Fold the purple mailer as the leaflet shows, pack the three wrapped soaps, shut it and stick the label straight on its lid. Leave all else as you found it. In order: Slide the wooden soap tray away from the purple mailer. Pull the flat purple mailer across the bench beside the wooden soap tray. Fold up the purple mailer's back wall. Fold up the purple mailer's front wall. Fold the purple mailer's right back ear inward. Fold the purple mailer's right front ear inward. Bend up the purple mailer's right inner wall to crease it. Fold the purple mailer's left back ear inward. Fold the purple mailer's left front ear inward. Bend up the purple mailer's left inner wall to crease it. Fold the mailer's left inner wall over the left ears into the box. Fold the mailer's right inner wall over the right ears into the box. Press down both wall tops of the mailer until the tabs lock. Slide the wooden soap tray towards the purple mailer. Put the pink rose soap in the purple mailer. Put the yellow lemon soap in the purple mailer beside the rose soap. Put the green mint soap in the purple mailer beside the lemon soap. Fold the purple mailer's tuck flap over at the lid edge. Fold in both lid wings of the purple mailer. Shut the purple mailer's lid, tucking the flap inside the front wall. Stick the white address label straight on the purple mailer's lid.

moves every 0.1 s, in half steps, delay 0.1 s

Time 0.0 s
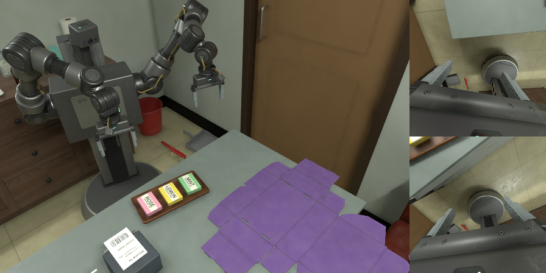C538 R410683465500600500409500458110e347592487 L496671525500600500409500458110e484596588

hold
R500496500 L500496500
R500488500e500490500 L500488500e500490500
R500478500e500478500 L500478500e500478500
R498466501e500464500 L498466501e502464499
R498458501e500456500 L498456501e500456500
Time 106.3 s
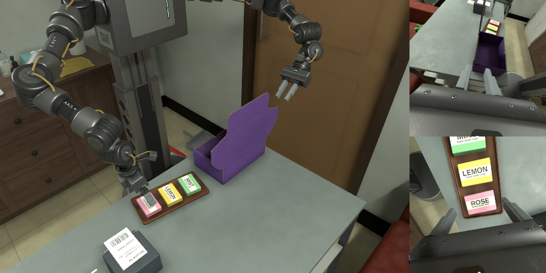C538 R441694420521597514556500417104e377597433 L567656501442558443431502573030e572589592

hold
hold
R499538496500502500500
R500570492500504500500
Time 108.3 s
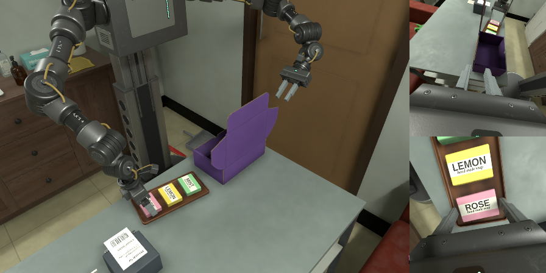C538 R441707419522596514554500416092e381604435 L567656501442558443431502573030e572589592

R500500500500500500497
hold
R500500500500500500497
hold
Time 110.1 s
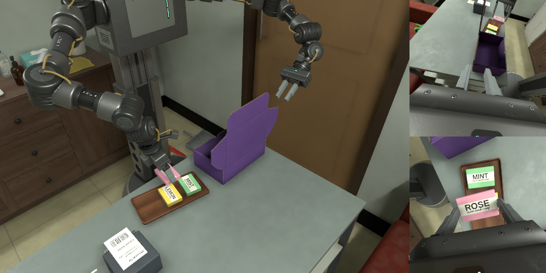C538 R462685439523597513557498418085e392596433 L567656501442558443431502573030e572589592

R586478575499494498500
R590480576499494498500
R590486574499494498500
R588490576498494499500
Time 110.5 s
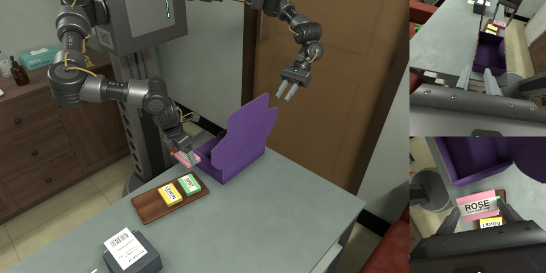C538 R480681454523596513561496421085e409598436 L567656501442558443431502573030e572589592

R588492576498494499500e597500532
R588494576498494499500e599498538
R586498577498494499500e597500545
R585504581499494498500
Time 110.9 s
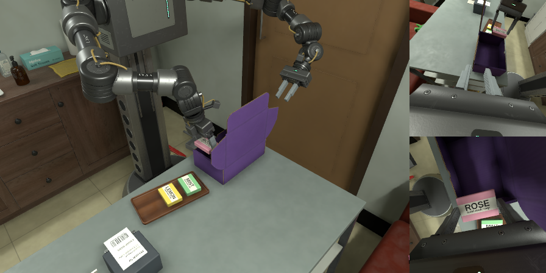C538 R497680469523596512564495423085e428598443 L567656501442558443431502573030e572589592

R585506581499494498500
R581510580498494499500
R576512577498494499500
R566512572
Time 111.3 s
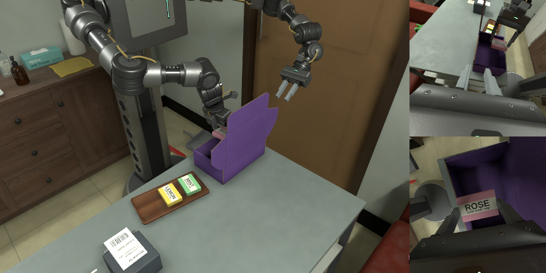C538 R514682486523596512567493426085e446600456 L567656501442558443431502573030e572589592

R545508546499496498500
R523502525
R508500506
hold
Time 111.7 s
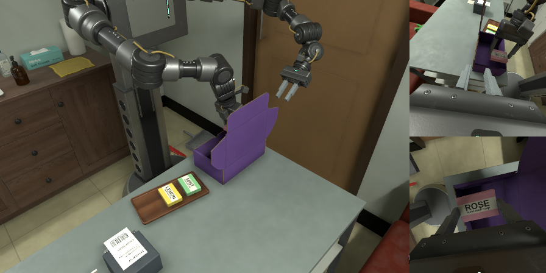C538 R523683494524596513569493428085e452601463 L567656501442558443431502573030e572589592

hold
hold
hold
R512534489501500502500
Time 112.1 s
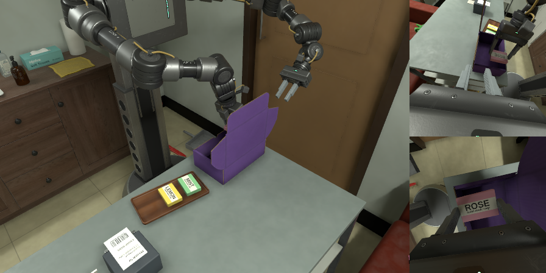C538 R523683494524596513569493428085e452601463 L567656501442558443431502573030e572589592

R523572477503500503500
R522600480503500503500
R511602487503500503500
R503576495
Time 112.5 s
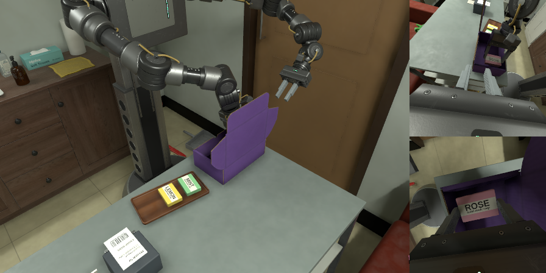C538 R526698491522597515569495428085e456609472 L567656501442558443431502573030e572589592

R499544498
R498520501
R500510500500500500513
hold
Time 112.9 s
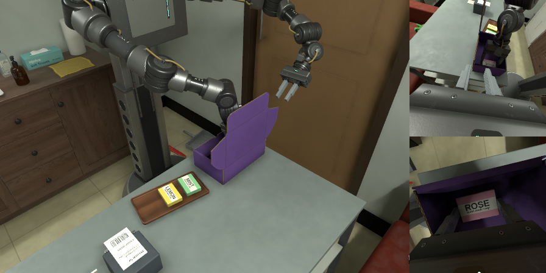C538 R526707491521597515569496428085e457612476 L567656501442558443431502573030e572589592

hold
hold
R498492501
R498454501499500498500e489472466
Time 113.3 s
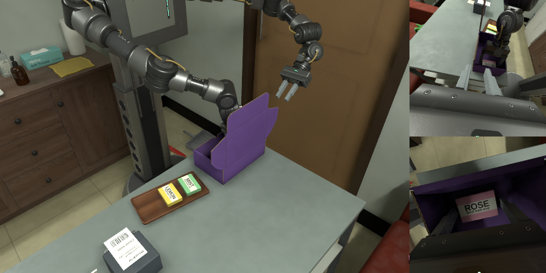C538 R527707491521597515569497428098e457612476 L567656501442558443431502573030e572589592

R496414501497500497500e481452443
R485394506497500497500e475446434
R469400506497500497506e469454436
R445428481498502499500e449470431
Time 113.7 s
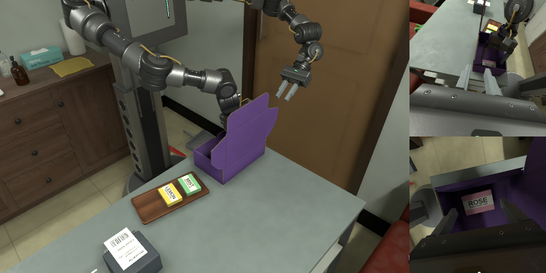C538 R525691491523596514569494428098e452603464 L567656501442558443431502573030e572589592

R423460452500504500500e428482424
R411482430502506501500
R412490424502506501500
R413494419502506501500
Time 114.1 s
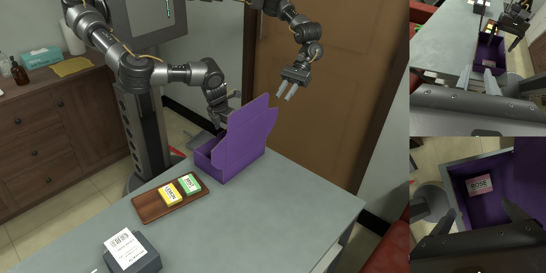C538 R510683482524596512567493426104e437600449 L567656501442558443431502573030e572589592

R415496421502506501500
R418498422502508501500
R417502420503508503500e415488458
R419508418503510503500
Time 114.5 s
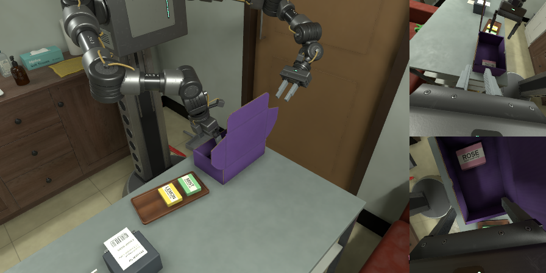C538 R493682466524596512563495422104e418599439 L567656501442558443431502573030e572589592

R422514415503510503500
R422520417502510501500 L500500500
R425526418502510501500
R424532421502510501500
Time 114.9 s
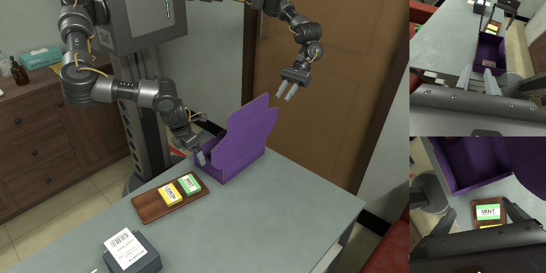C538 R478685449523596513558497418104e402599435 L567656501442558443431502573030e572589592

R425536425502508501500
R427534428501506502500e451502494
R434532437501506502500e460498496
R455520456
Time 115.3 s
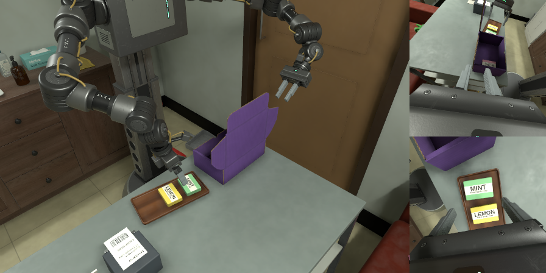C538 R463692434522597513553499415104e391599433 L567656501442558443431502573030e572589592

R476512477
R494504491500502500500
hold
hold
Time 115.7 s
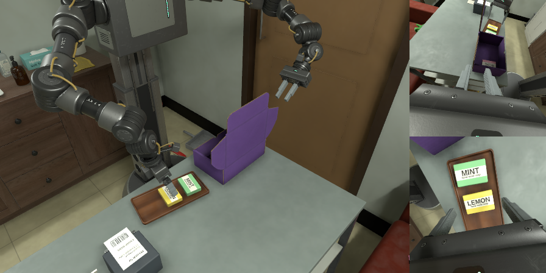C538 R458694429523597513552499414104e389600433 L567656501442558443431502573030e572589592

hold
hold
R498536501
R498570499
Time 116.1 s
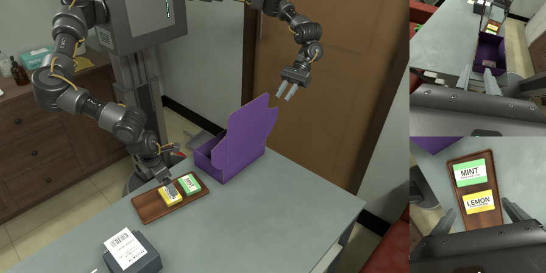C538 R458696429523597513552499414104e390601434 L567656501442558443431502573030e572589592

R496570499
R499542498500498500500
R500518500
R499506502
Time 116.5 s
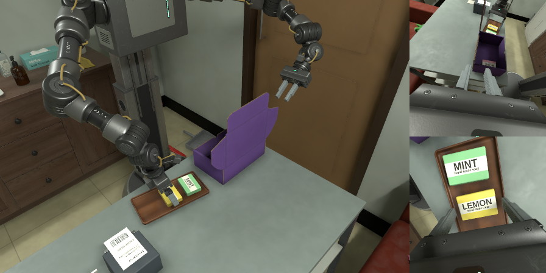C538 R458707429522597513552500415104e393607436 L567656501442558443431502573030e572589592

hold
R500500500500502500497
hold
R500500500500500500500
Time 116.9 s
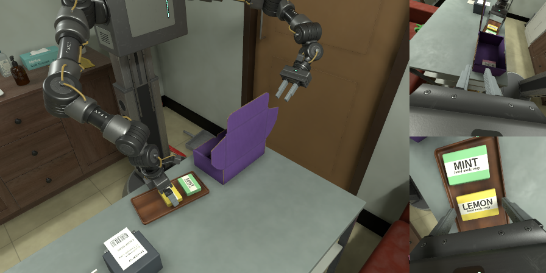C538 R458707429522597513552500414101e393607436 L567656501442558443431502573030e572589592

R500498500500500500497
hold
R500498500500500500497
R500500500
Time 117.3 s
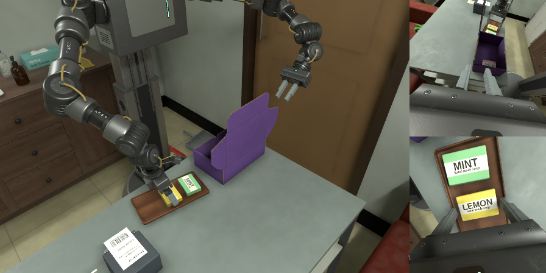C538 R458706429522597513552500414095e393607436 L567656501442558443431502573030e572589592

R500500500500500500497
hold
R500500500500500500497
hold
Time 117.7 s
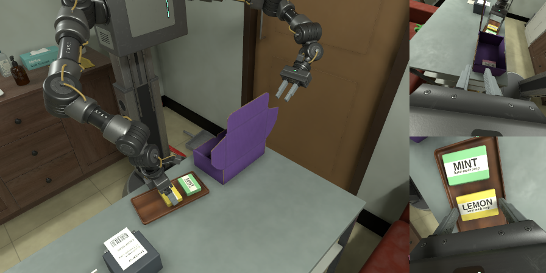C538 R458707429522597513552500414089e393607436 L567656501442558443431502573030e572589592

R500500500500500500497
hold
R500500500500500500497
hold
R500500500500500500497
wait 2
R500494500
R500470500
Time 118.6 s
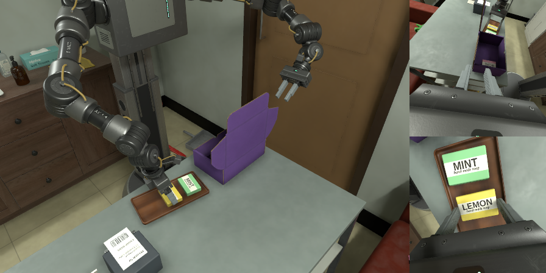C538 R458707429522597513552500414085e393607436 L567656501442558443431502573030e572589592

R503442503
R515428525498496499500
R531426546498490499500
R550432565497486497500
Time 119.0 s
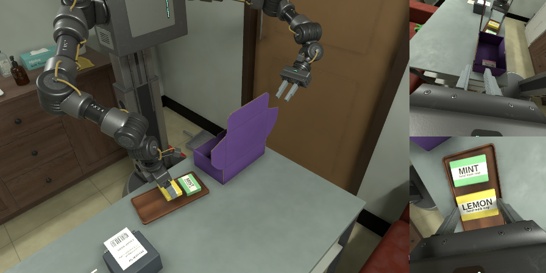C538 R460696432523597513553499415085e391601434 L567656501442558443431502573030e572589592

R565438568497484497500e542474495
R577446573497486497500e562480500
R581454572498488499500e572484506
R584468575498490499500e582494514
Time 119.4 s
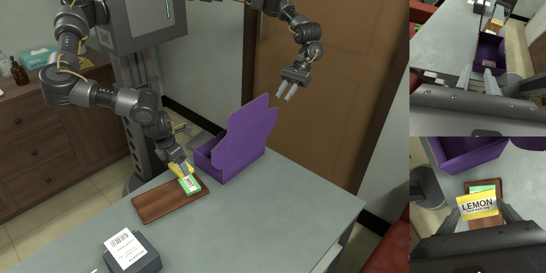C538 R473684445523596513561496421085e401597434 L567656501442558443431502573030e572589592

R585480579499490498500e588498520
R585492581499492498500
R586498583498494499500
R584504585498494499500
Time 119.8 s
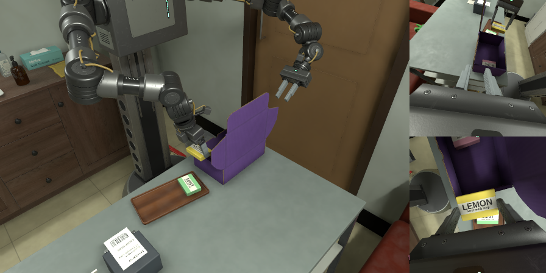C538 R490681461523596513566494425085e419597439 L567656501442558443431502573030e572589592

R582508584
R576512579499496498500
R566512570499496498500
R546508548
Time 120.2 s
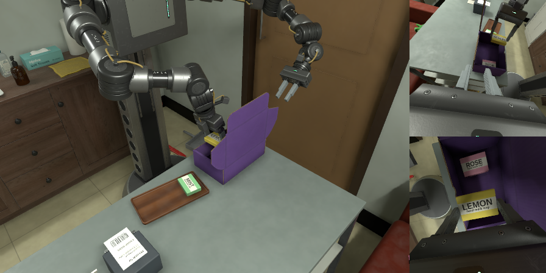C538 R506683477524596513568493427085e436601449 L567656501442558443431502573030e572589592

R524502527
R508500508
hold
hold
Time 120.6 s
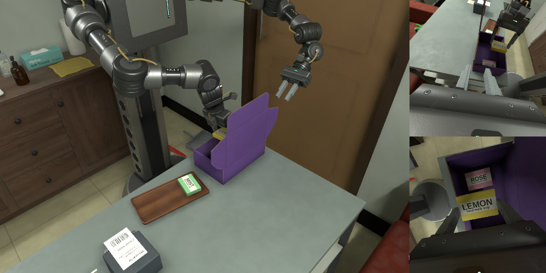C538 R511683483524596513569493428085e439601452 L567656501442558443431502573030e572589592

hold
hold
R511536487501500502500
R519574477e522528527
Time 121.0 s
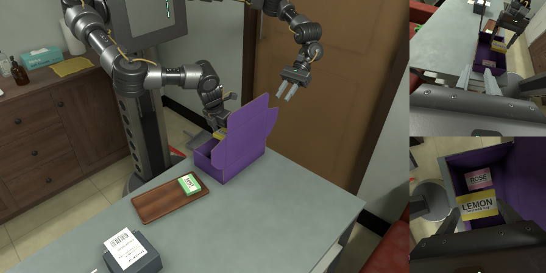C538 R511684482524596513569493428085e440602453 L567656501442558443431502573030e572589592

R517602477503500503500
R511598487503500503500
R503578495
R500544500
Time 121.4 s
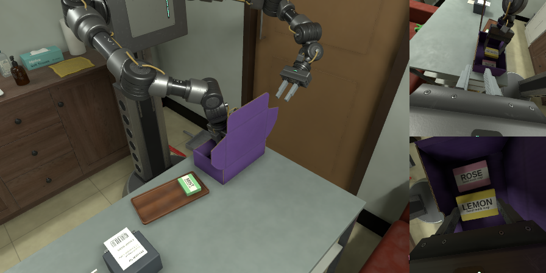C538 R514703479521597515569496428085e444611460 L567656501442558443431502572030e572589592

R498518501
R498510501500500500513
hold
hold
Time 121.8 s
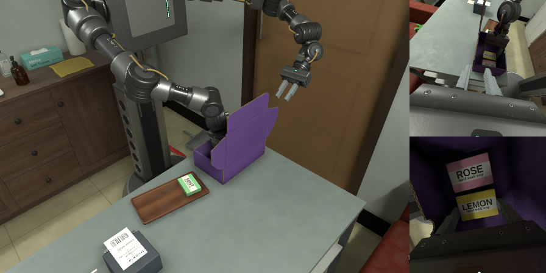C538 R514706479521597515569496428085e445612462 L567656501442558443431502573030e572589592

hold
R500492500
R498454501499500498500
R496412501497500497500
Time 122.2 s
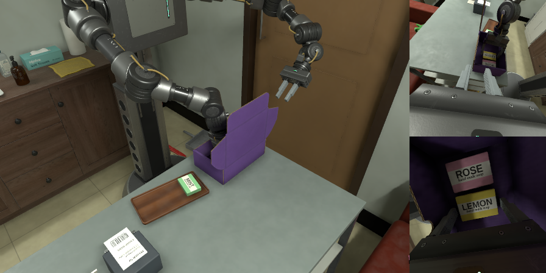C538 R514706479521597515569496428098e444611460 L567656501442558443431502573030e572589592

R487392507497500497500
R471398510497500497506e468448450
R448424485500506500500e451458447
R429452450502510501500e431468442
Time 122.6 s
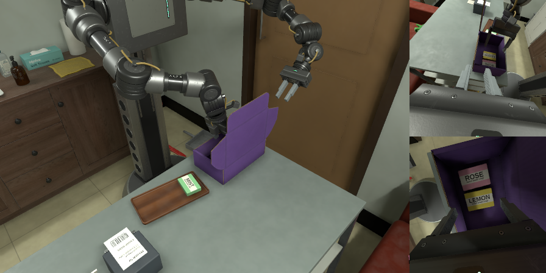C538 R510686480524596513569492428098e437601450 L567656501442558443431502573030e572589592

R419478426503514503500
R416490416505516503500
R419506418505518503500
R421518419505518503500
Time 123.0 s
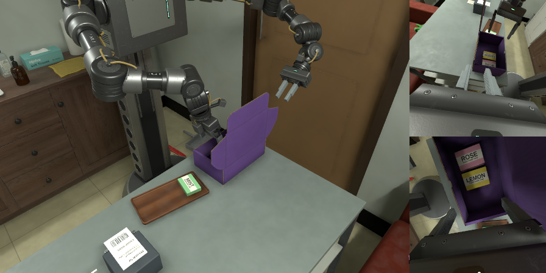C538 R495681465523596512561495421104e420599440 L567656501442558443431502573030e572589592

R428532422503518503500
R433542418503518503500
R442550422503516503500
R452548428502512501500
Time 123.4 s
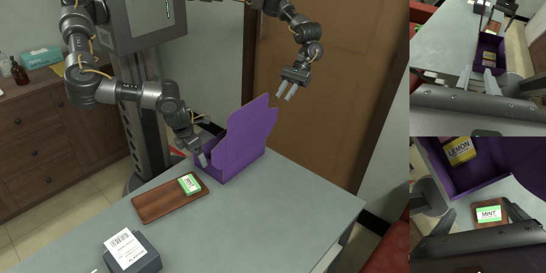C538 R481688449523597512550498414104e406602436 L567656501442558443431502572030e572589592

R467534451502508499500
R483518473500504500500
R494506493
hold
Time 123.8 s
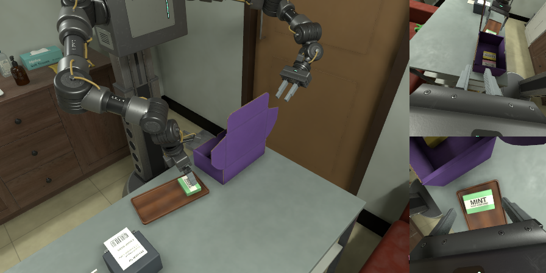C538 R475694440523597512546500411104e402604436 L567656501442558443431502573030e572589592

hold
hold
hold
R501536502500496500500e512512507
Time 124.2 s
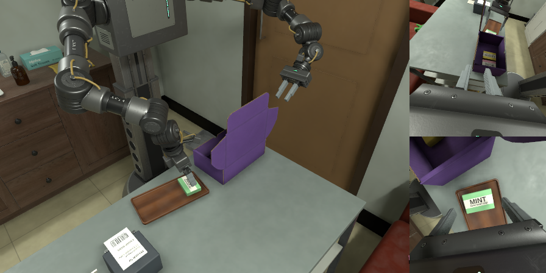C538 R475694440523597512546500411104e402604436 L567656501442558443431502573030e572589592

R501570504500492500500
R501570504500492500500
R500542500
R499518498
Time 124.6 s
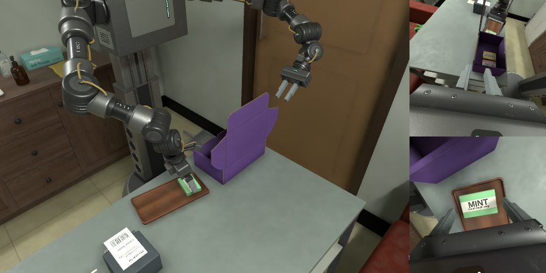C538 R475705441522597513550500413104e406609439 L567656501442558443431502573030e572589592

hold
hold
R500500500500500500497
R500500500
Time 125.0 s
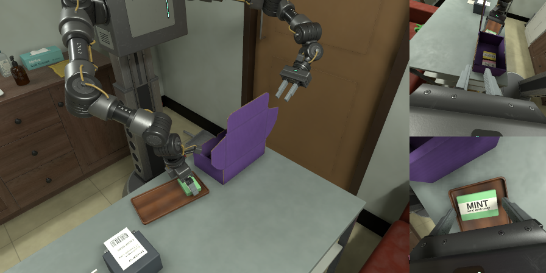C538 R475707441523597513550500413104e406609439 L567656501442558443431502573030e572589592

hold
R498500501500500500497
hold
R500500500500500500497
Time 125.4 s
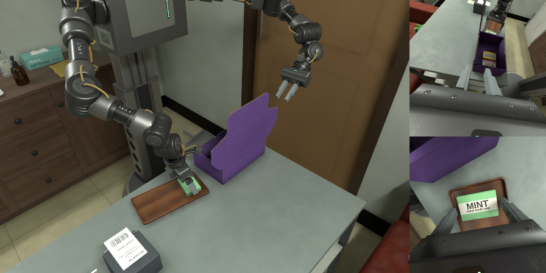C538 R475707441523597513550500413098e406609439 L567656501442558443431502573030e572589592

hold
R500500500500500500497
hold
R500498500500500500497
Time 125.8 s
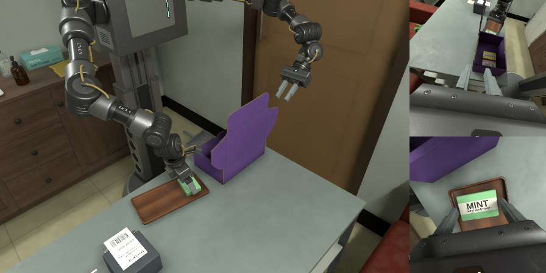C538 R475707441523597513550500413092e406609439 L567656501442558443431502573030e572589592

hold
R500498500500500500497
hold
R500500500500500500497
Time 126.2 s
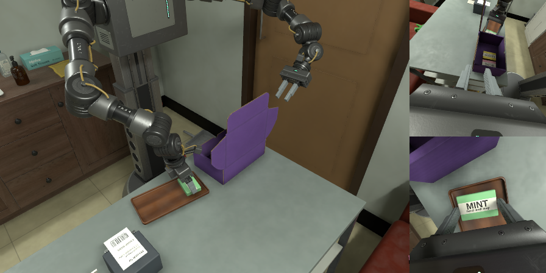C538 R475707441523597513550500413085e406609439 L567656501442558443431502573030e572589592

hold
R500500500500500500497
R500496500
R500472500500500500497
R501442504
R512420524498496499500
R524414545498490499500
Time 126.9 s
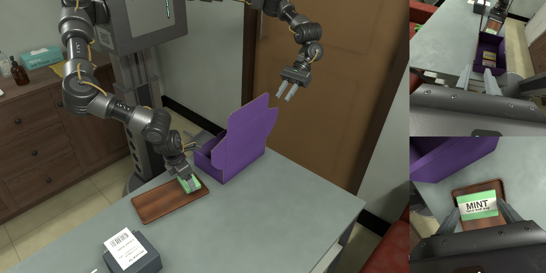C538 R475699441523597513550499413085e404605437 L567656501442558443431502573030e572589592

R538418565496484499500
R548424574495480497500e541462498
R559442582495478497500
R565462582497480497500
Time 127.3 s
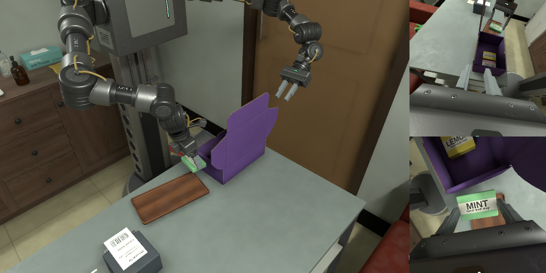C538 R483684454523597512559496420085e411598437 L567656501442558443431502573030e572589592

R570490579497482497500
R567512567497486497500
R548518548
R525510524500496500500
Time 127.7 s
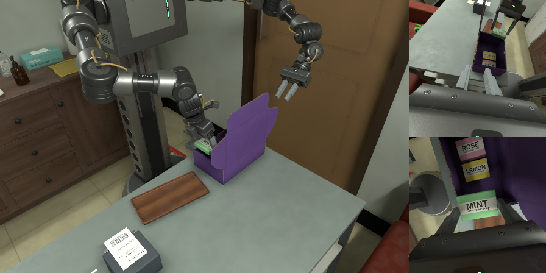C538 R496683469523596512568493427085e425600442 L567656501442558443431502573030e572589592

R508502508
hold
hold
hold
